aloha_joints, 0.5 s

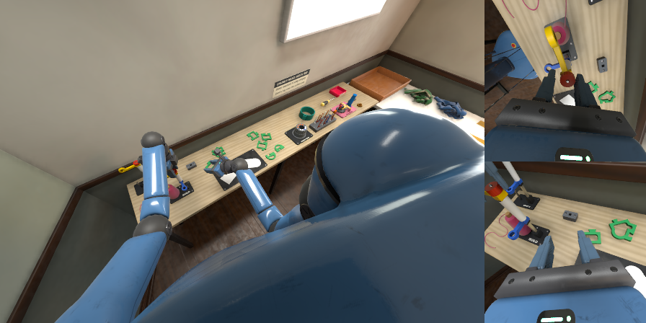R joints 5 -3 101 36 -54 135, 573 -152 158, 71 41 -57, 50 -87 0, 47. L joints -21 38 69 0 -106 -100, 610 16 211, 0 1 -100, 86 -50 0, 38. Torso joints 831. Base. Camera 89 -40 895, 46 -31 -83, -56 -83 0
[-0.363, 0.658, 1.197, -0.007, -1.854, -1.739, 0.41, 0.084, -0.056, 1.760, 0.621, -0.940, 2.363, 0.50, 0.831, 0.000, 0.000, 0.000]

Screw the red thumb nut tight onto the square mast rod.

[-0.361, 0.652, 1.205, -0.005, -1.854, -0.638, 0.41, 0.084, -0.056, 1.760, 0.621, -0.940, 2.363, 0.50, 0.831, 0.000, 0.000, 0.000]
